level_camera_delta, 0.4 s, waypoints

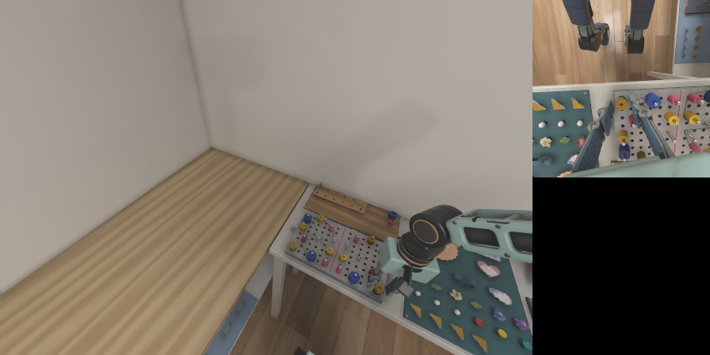R 317 602 227, 0 100 0, -95 0 31, 35. Base. Camera 646, 0 66 75, 100 0 0

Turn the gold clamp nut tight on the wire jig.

R500500500501500500465 B500500500
